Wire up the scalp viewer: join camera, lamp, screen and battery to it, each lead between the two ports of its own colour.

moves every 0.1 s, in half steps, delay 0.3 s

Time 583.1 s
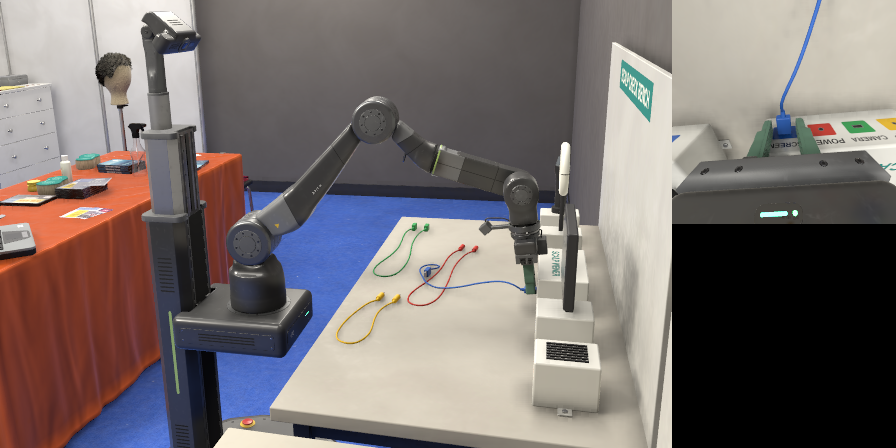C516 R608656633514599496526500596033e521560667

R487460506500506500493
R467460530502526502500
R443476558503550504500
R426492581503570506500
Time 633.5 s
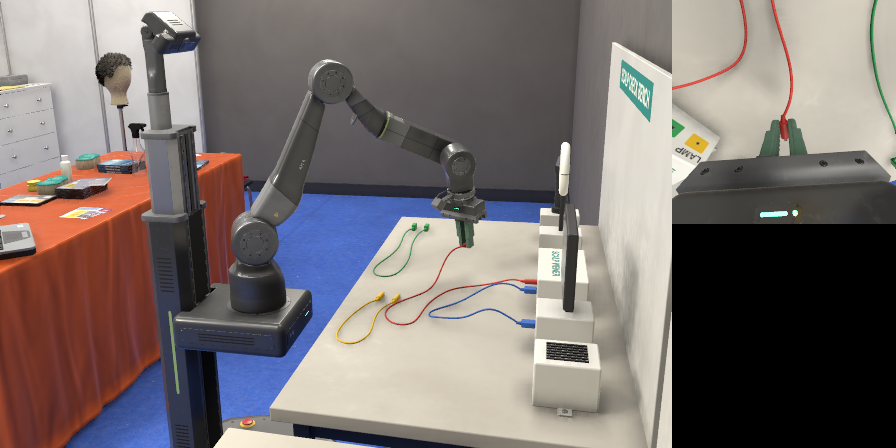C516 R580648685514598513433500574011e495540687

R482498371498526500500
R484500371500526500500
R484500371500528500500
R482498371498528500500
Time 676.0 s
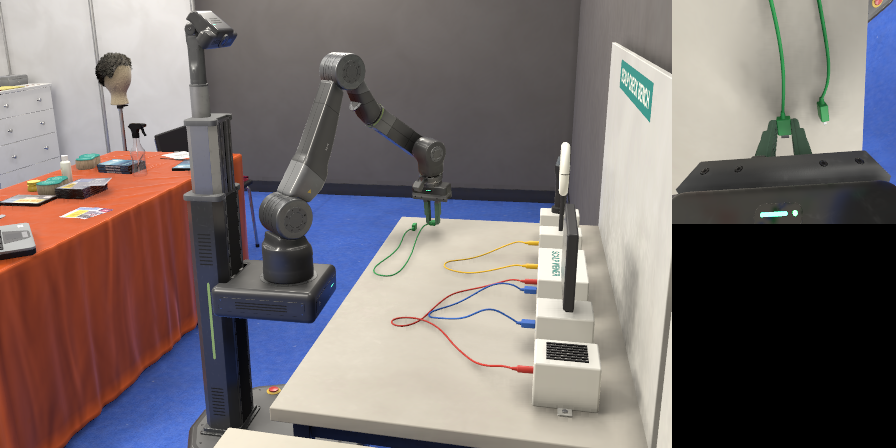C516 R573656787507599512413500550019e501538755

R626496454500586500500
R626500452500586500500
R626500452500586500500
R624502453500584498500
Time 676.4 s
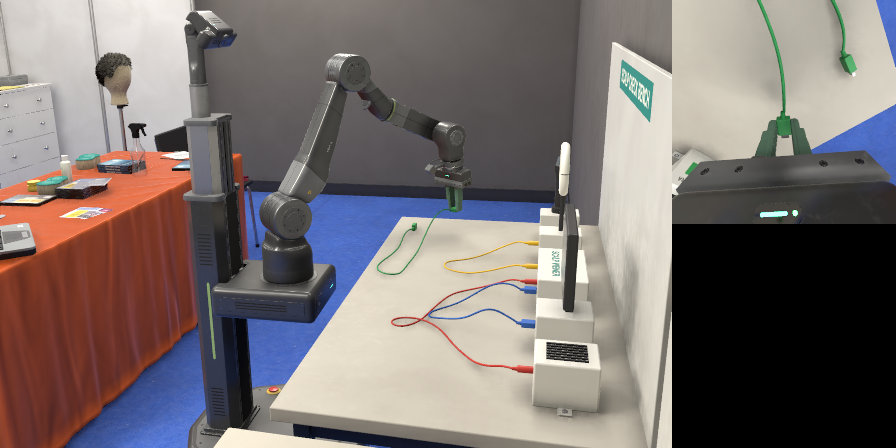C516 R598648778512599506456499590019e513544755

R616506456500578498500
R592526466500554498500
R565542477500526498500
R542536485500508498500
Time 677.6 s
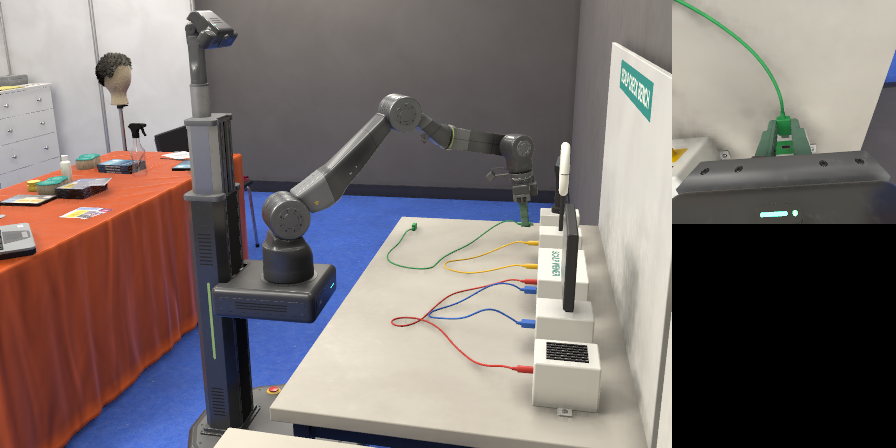C516 R638657765513599496527500596019e543569756

hold
R496496501
hold
hold
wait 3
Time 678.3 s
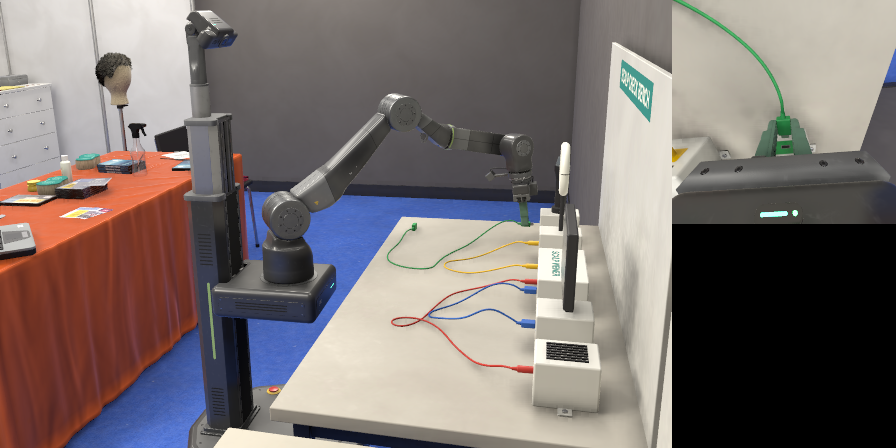C516 R638657765513599496527500596019e543569756

hold
R500498498
R505496495500502498500
R509496492
R509496492500500498500
R507498493
R507498495
R508498497
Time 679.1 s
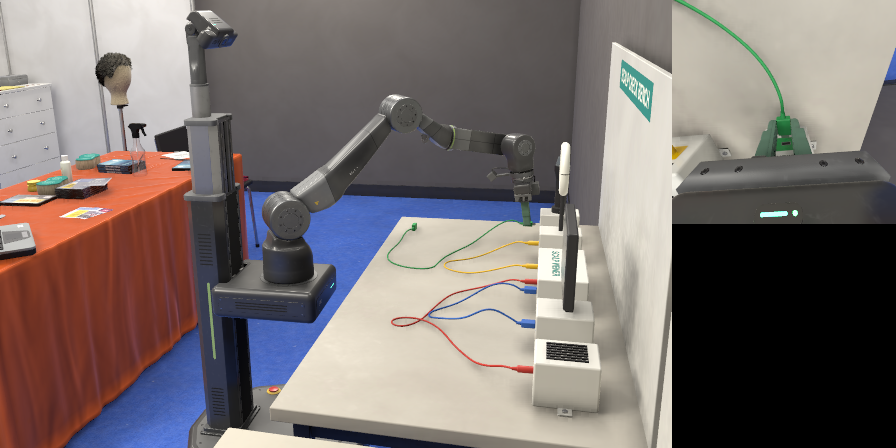C516 R640656764514599496528500596019e543570756

R510498496
R509498494
R509498494
R511500494
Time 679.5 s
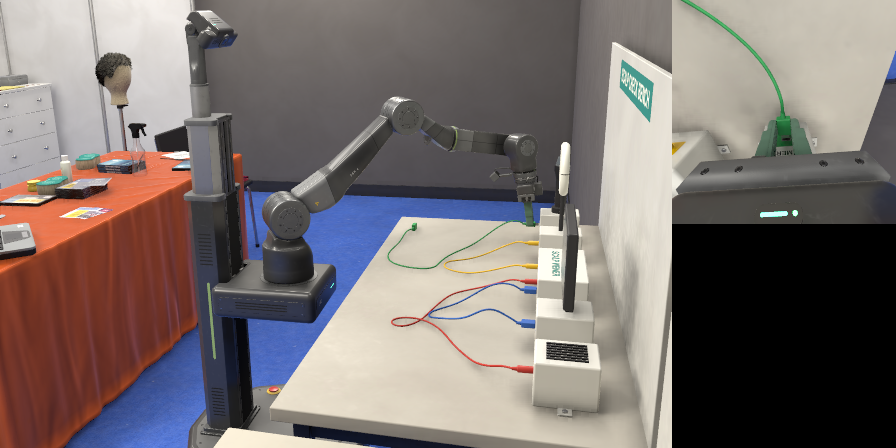C516 R642656763514599496527500596019e545572756

R513498494
R515500493
R519500491
R519500491
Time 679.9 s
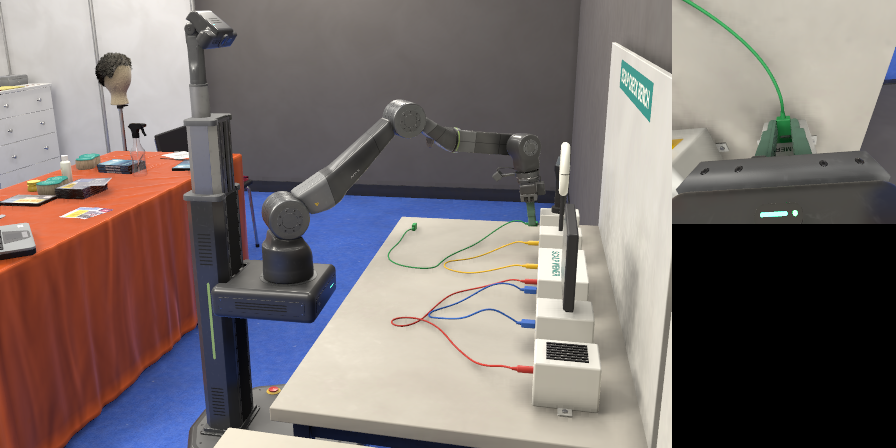C516 R643656763513599496527500596019e546574756

hold
hold
R509500494
R505500495
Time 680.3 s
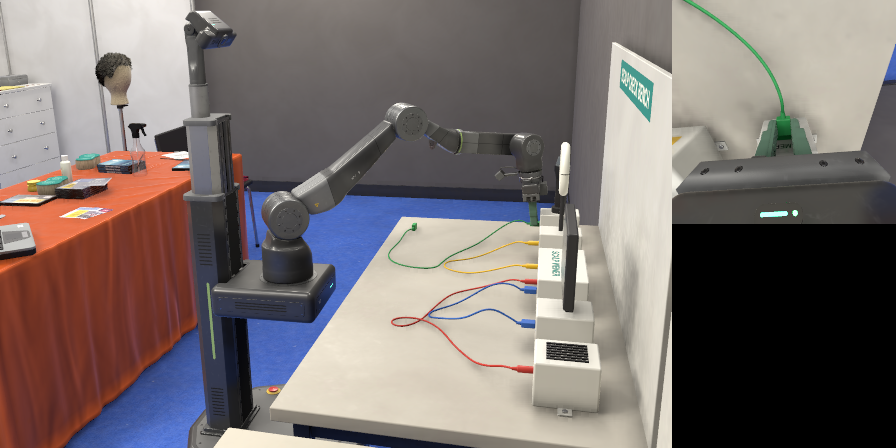C516 R644656763512599497527500596019e548576756

R501500496
R497500496
R495500497
hold
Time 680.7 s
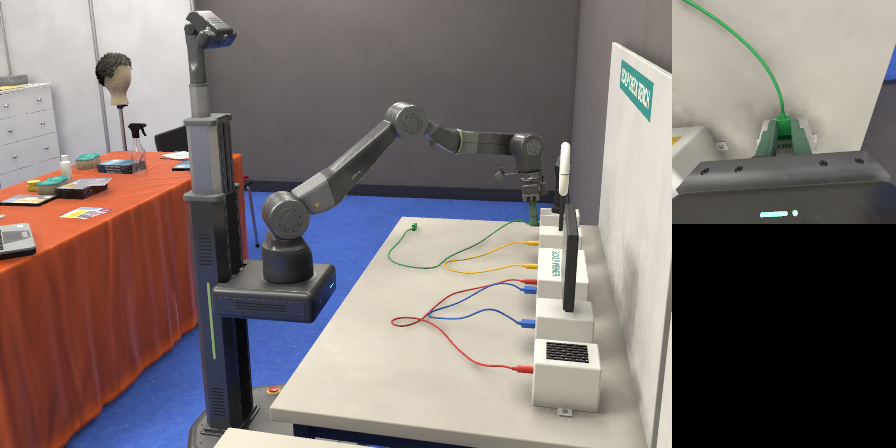C516 R644656763513599496527500596019e547575756

hold
R498496498500500500500
hold
hold
hold
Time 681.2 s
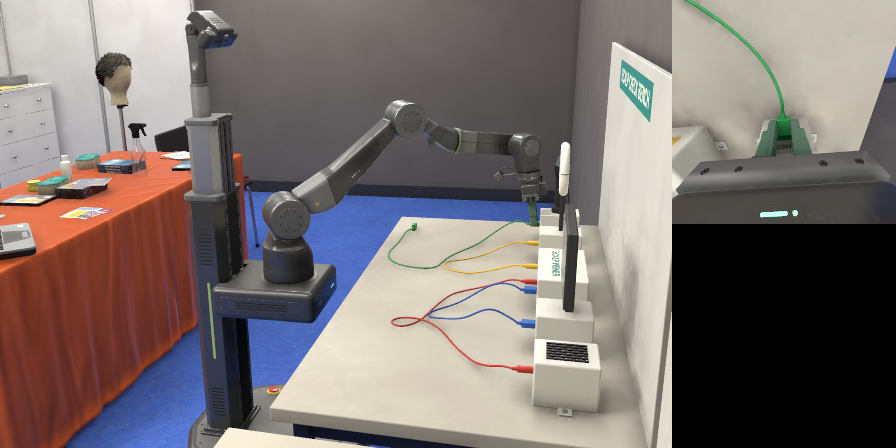C516 R644656763514599496527499596019e546574756

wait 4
R498498498500500500514
hold
hold
hold
R498498500
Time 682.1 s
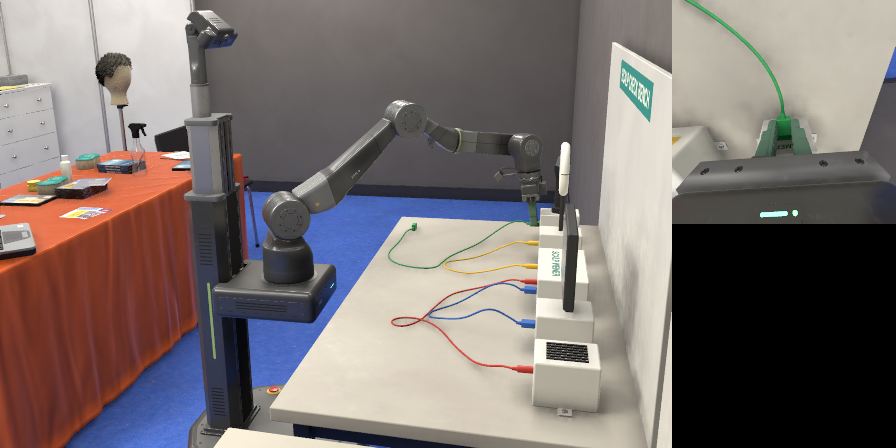C516 R644656763514599496527500596019e546574756

hold
hold
hold
R494478499
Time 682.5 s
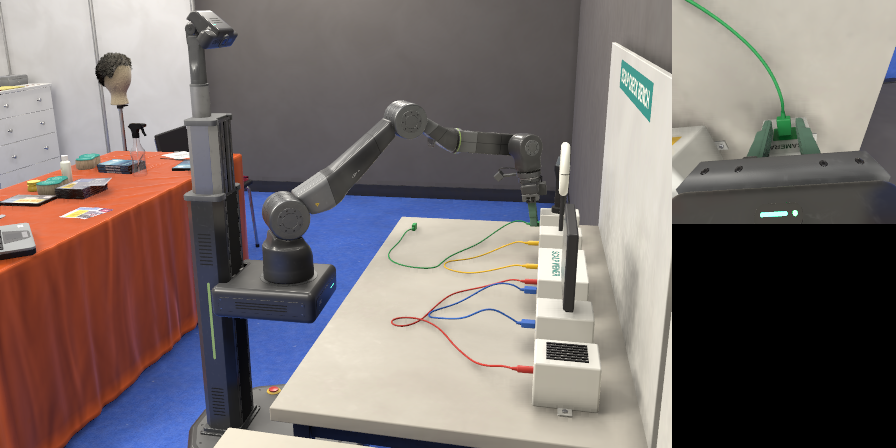C516 R644656763514599496527500596033e546574756

R484462501498498498493
R451462512500482500500
R419474526501464504500
R396488534501452504500
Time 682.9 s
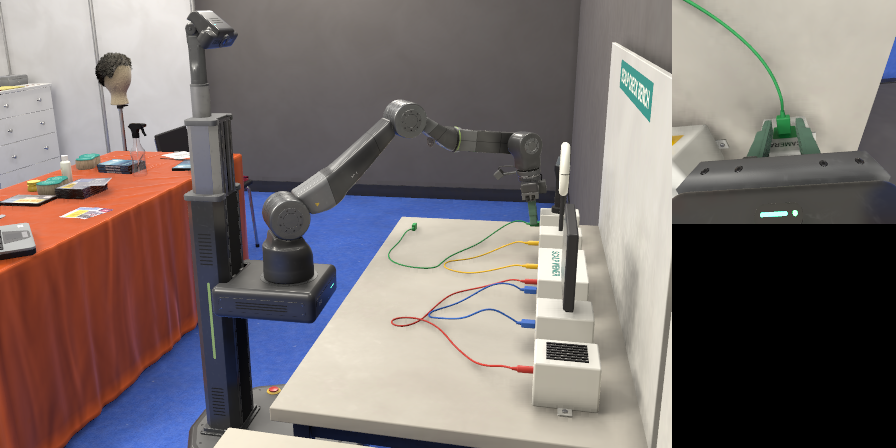C516 R643652763515599496527500596033e545572756

R385502540501444506500
R379506543499442508500
R377506541499442508500
R377506541499442506500
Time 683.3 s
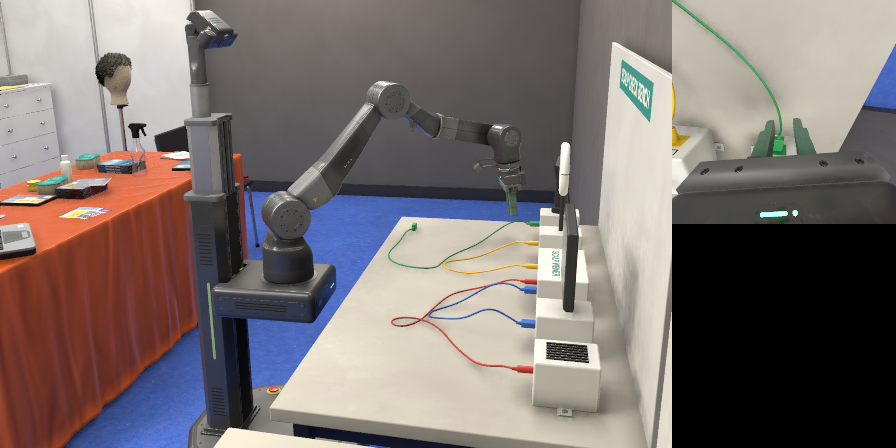C516 R623650770513599501494500600026e531557756

R379506539497440507500
R379508541497440507500
R379508541497442507500
R377506539497442505500
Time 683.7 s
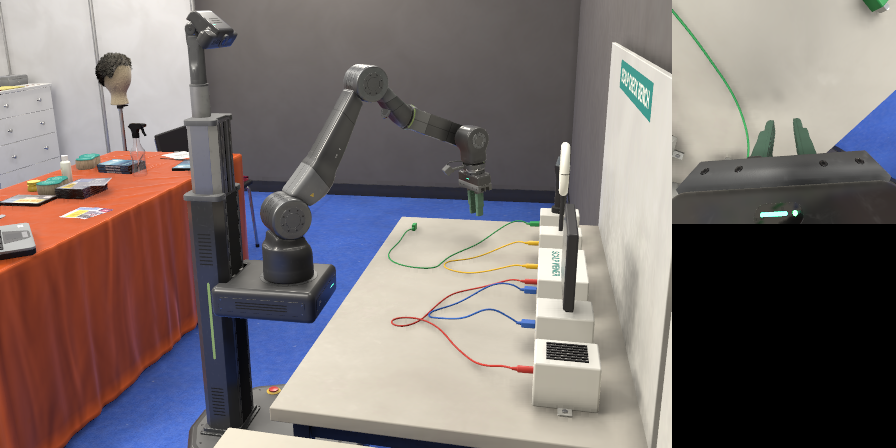C516 R597652779507600503452500588026e516546757

R380506536495444505500
R396506532495450505500
R419504526496460503500
R444502518498472502500
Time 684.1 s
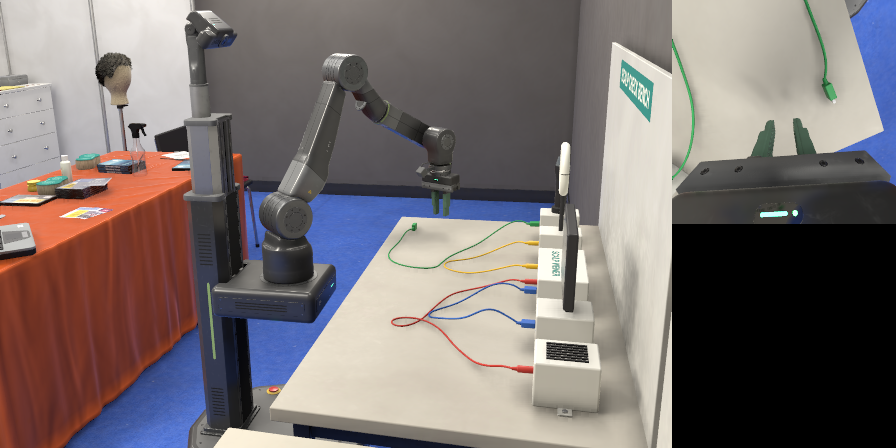C516 R568654788501600501417500555026e501539759

R465500510500484502500
R481500505500490502500
R488500502
R494500499500498500500
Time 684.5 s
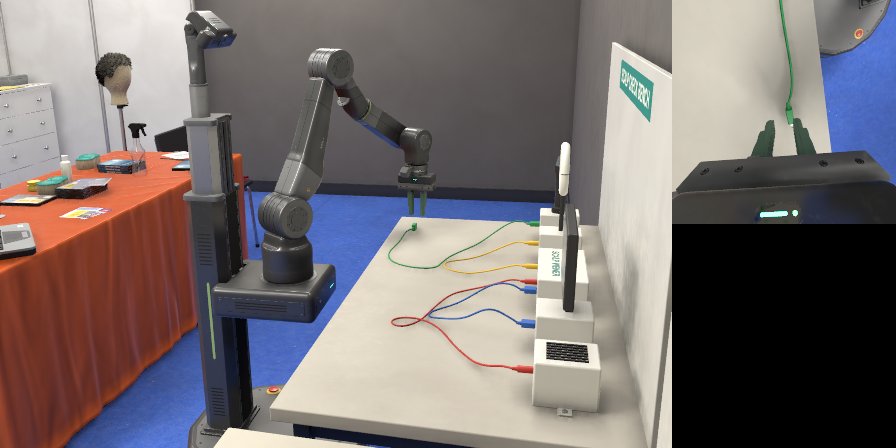C516 R558655791500600500408500540026e495536759

hold
hold
hold
hold
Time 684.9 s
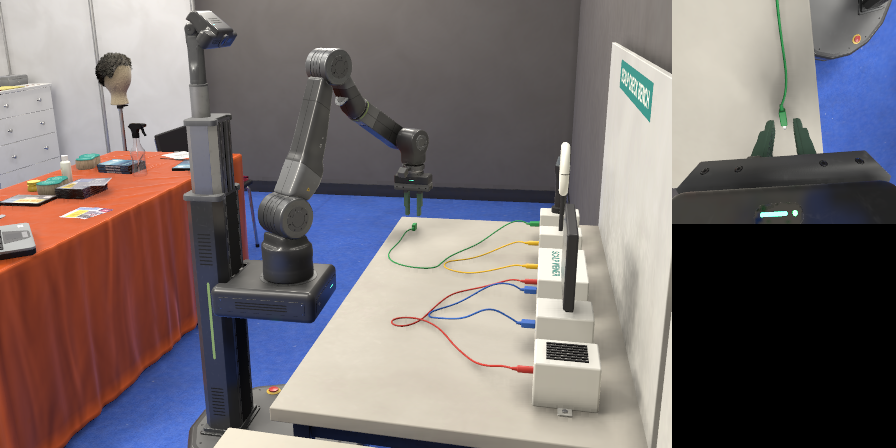C516 R556655792500600500407500537026e494536759

hold
R502500498
hold
hold
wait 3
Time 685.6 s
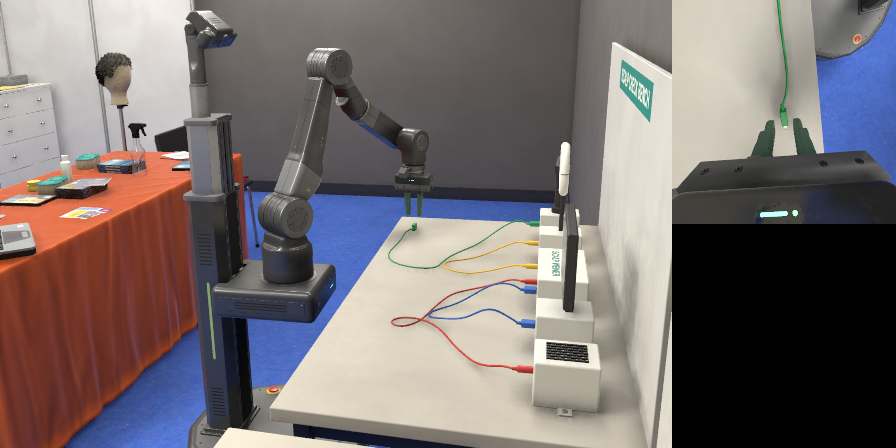C516 R557655792500600500407500537026e494536759

hold
R492502501504498510496
R483506505507496519500
R479512506510494525500
R479512506511492527500
R484514503507494519500
R490514502504498512500
R494512499
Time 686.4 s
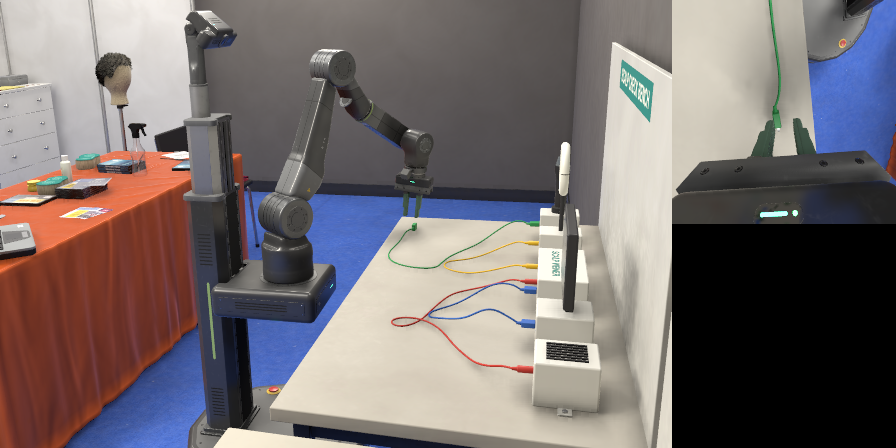C516 R554657793486599505407485534022e499538760

R498508498
R498510498
R500514498
R503508495500500498500
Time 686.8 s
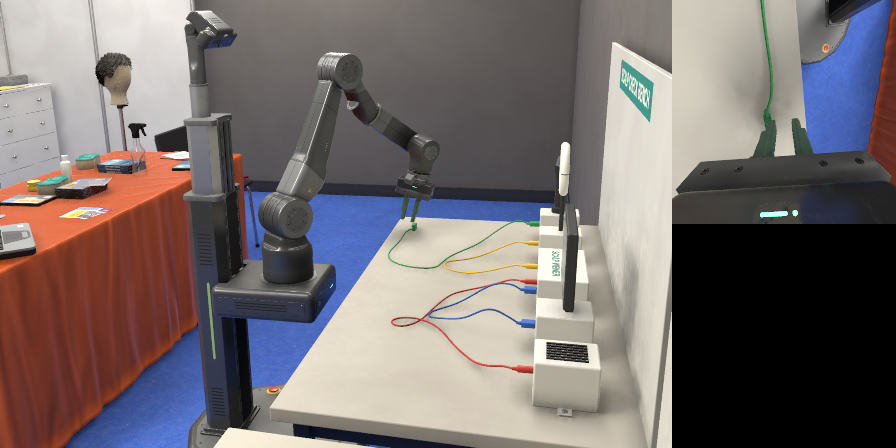C516 R552660793478597507408477532022e502540762

R507504495499500494500
R511506494493500483500
R511508492489500471500
R513508492488500465500
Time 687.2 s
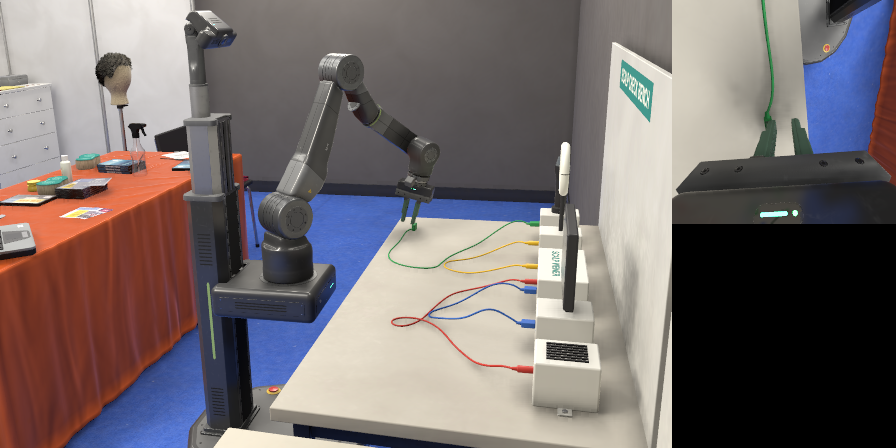C516 R552661793479598507408478532021e502540762

R513508492488500464500
R513508492486500464500
R511508494486500464500
R510510496488504467500
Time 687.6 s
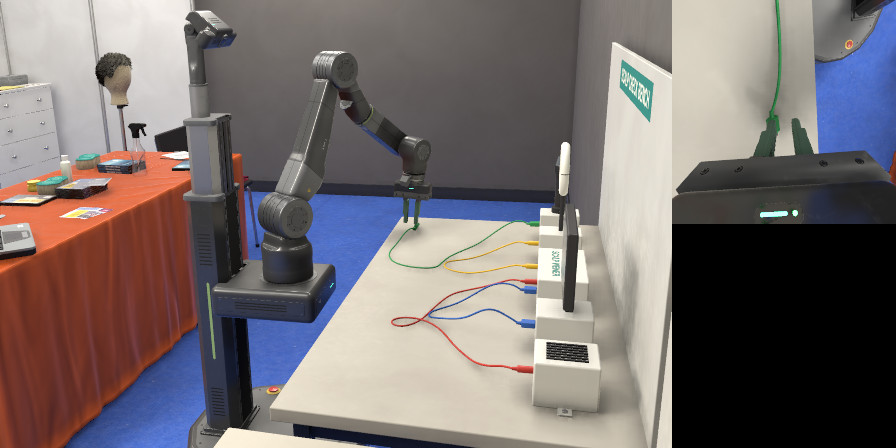C516 R555662792500600500405500533022e496538762

R508510497491508473500
R512508496495512483500
R513502496499514492500
R515500495506512501500
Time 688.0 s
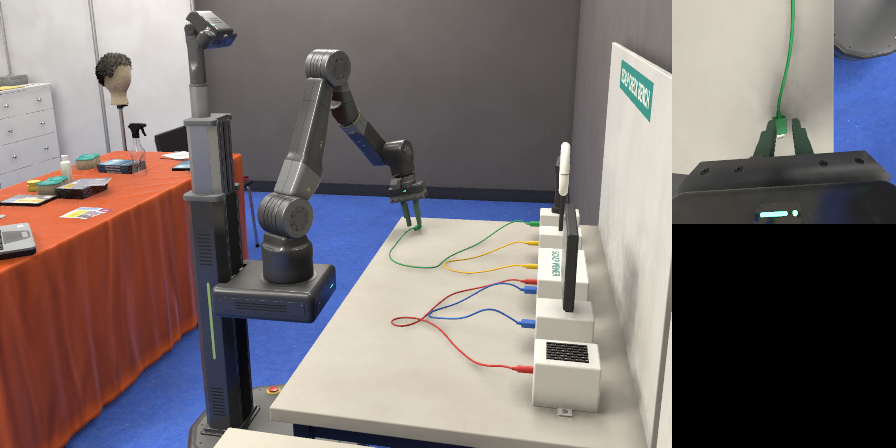C516 R558664791526596490410528534022e493538765

R515500495513508508500
R510502496520502511500
R504504497524498510496
R499502496520498509500
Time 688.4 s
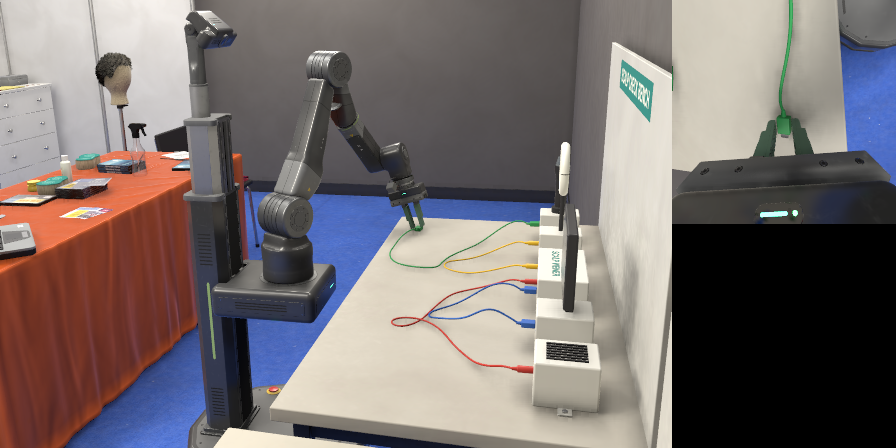C516 R561665791527596489414529542022e495538765

R498502498513498508500
R498500500509500505500
hold
R500498498
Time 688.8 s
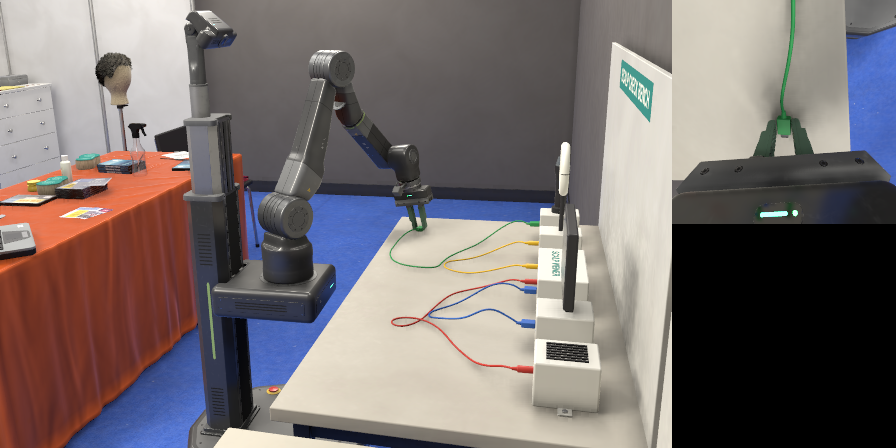C516 R562666790519598505412515544022e496538762

hold
hold
hold
R498502498503500508500
R498504498506500513500
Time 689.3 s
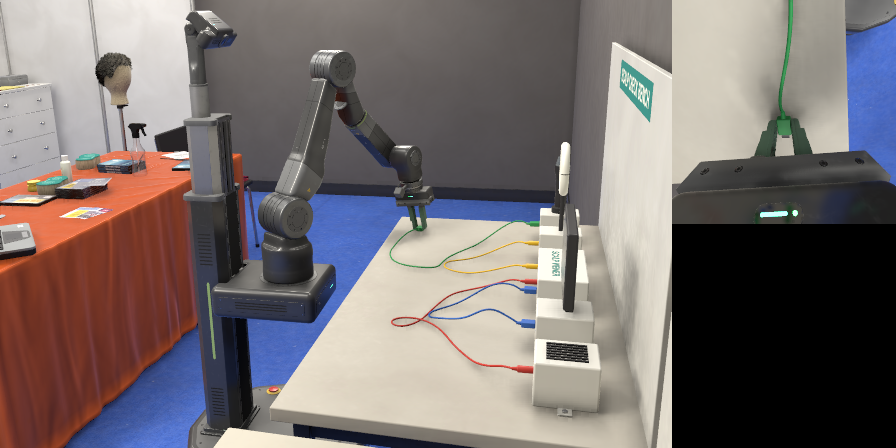C516 R562666790519598506412514545020e497538761

R500506498509500517500
R500508498509500517490
R500506498506500509490
R500506498501500504490
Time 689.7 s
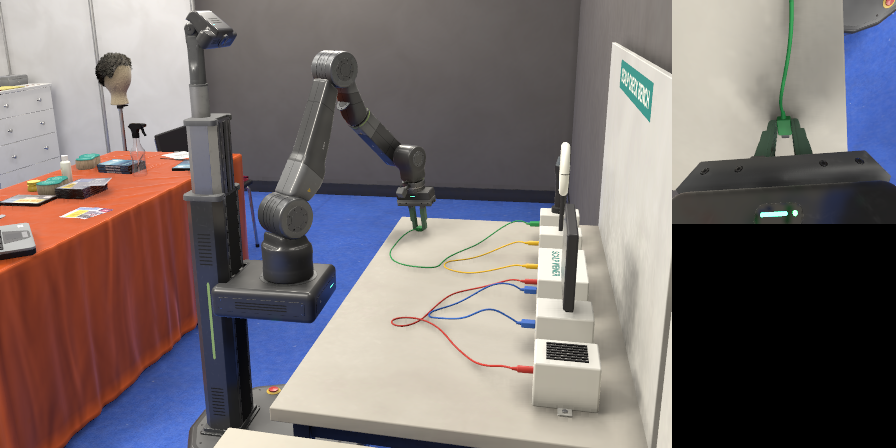C516 R562666790511599510411505545020e499538761

hold
R500502498500500500500
R500484498
R499460496
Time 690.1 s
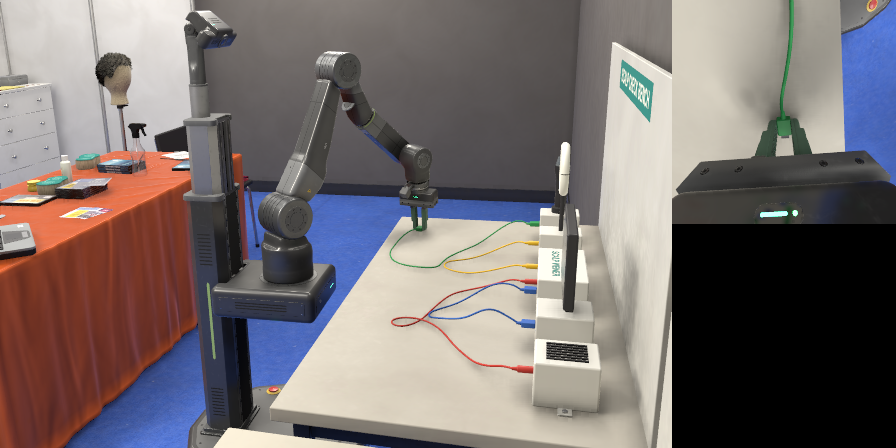C516 R562666790506599513411500545019e501539760

R502430486500504500500
R507416466500510500500
R519432432500520500500
R530460400500530500500
R536484378500538500500
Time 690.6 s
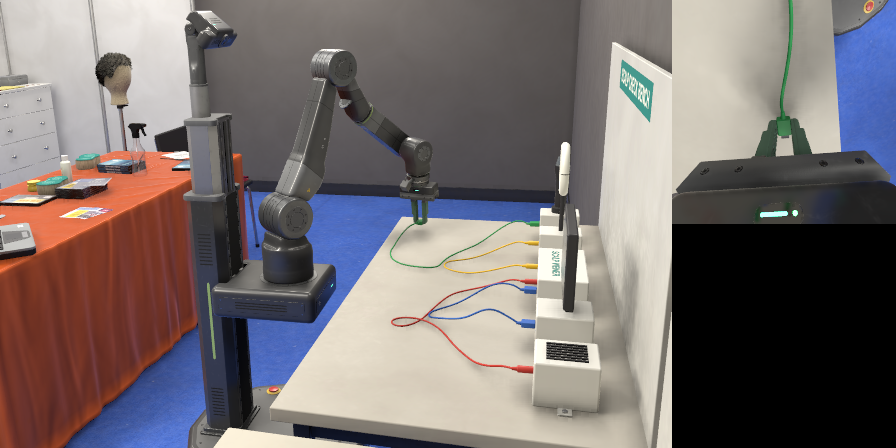C516 R562656788507599513412500547019e494535754

R535496370498540500500
R537500370498540500500
R537500370498540500500
R537500370498540500500
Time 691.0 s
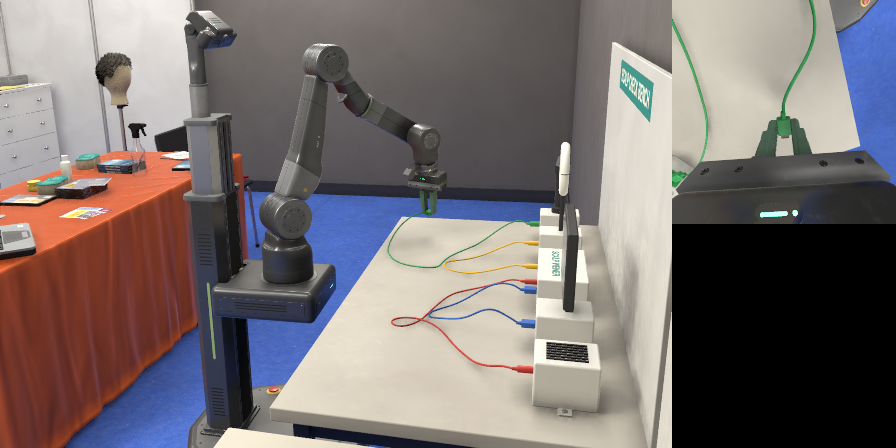C516 R569648767509599511425499566019e493533744

R537502368498540498500
R537502368498540498500
R537500370500540500500
R537500370500540500500
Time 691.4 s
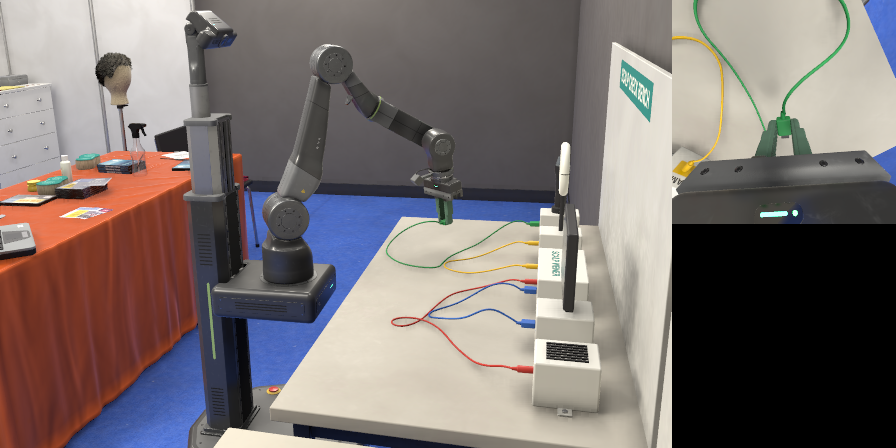C516 R577648739511599508447499585019e498534737

R537500370498540500500
R537500370498540498500
R535500370498540498500
R535500370498542500500
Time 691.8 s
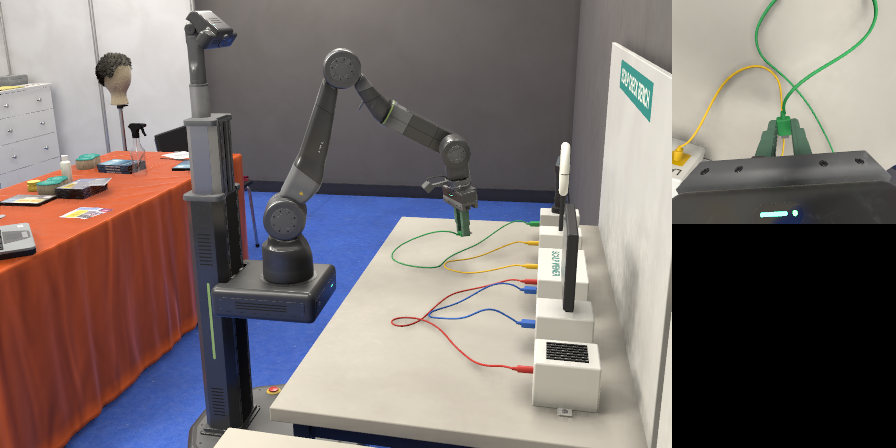C516 R586648712513599505475499597019e506537727

R535500372498540500500
R538502374500538500500
R537508382500536498500
R539526416498526498500
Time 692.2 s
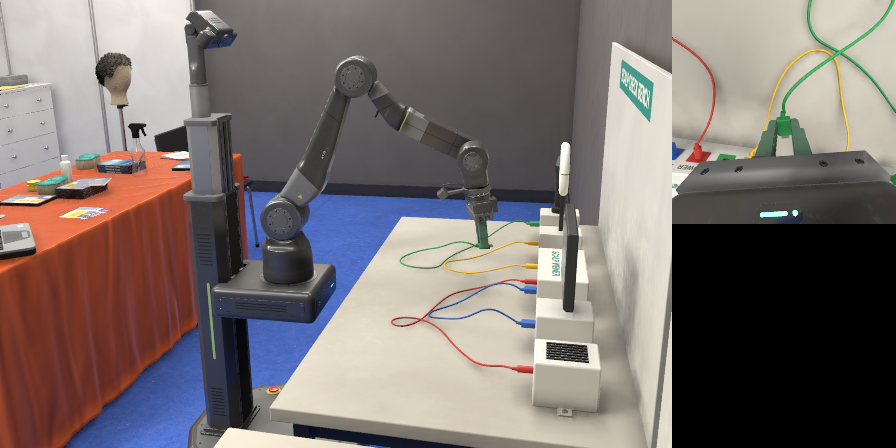C516 R594648684513599500505500600019e516543716

R541542453498512498500
R537536480498504500500
R529520491
R518506497
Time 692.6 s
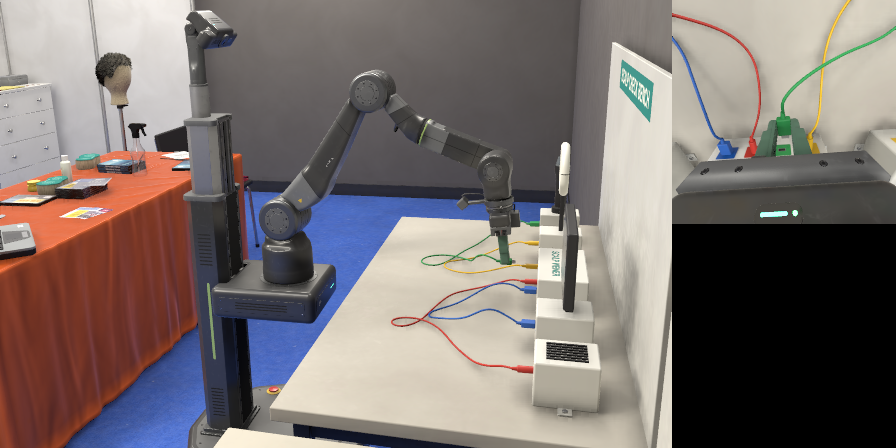C516 R602652663513599497527500596019e526552707

R510502498
hold
hold
hold
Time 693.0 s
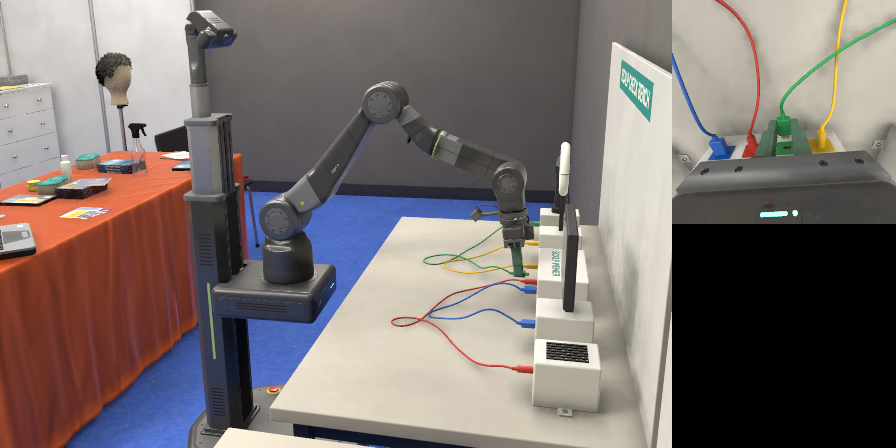C516 R608657660513599496527500596019e530556705

hold
R498498502
R499498504
R497498505
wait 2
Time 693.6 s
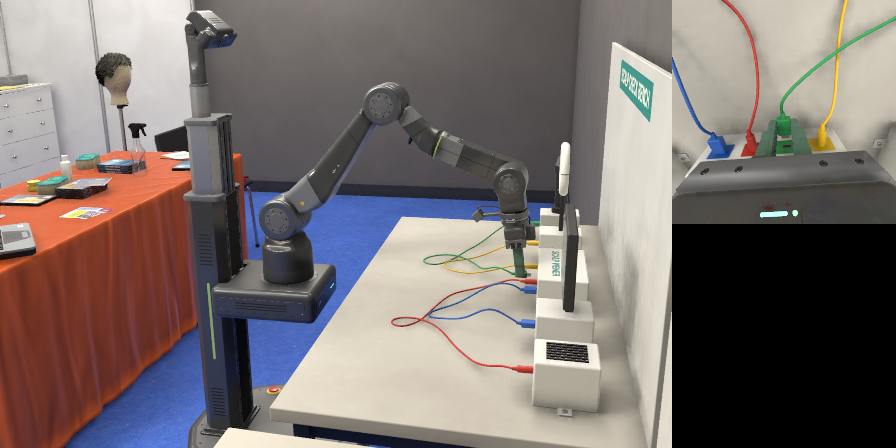C516 R608657660513599496527500596019e530556706

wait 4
R506496497499500496500
R511494494499500494500
R513496494
R512498496
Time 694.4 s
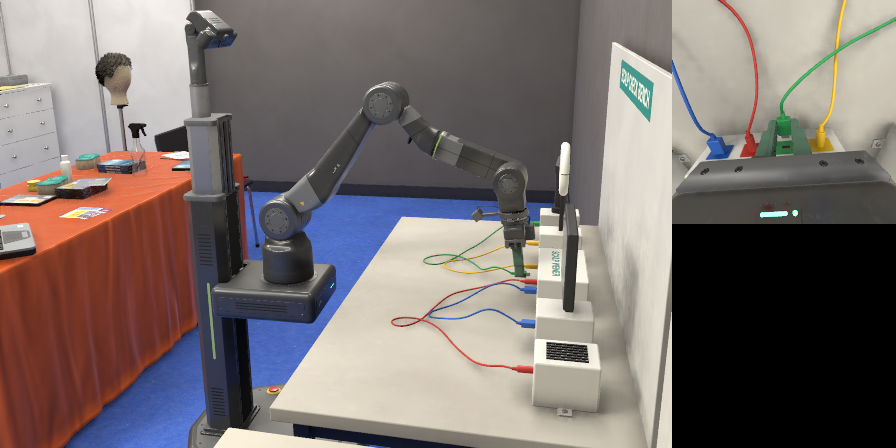C516 R608657661513599496527500596019e530556706

R512498498
R512496498
R512498498
R512498496
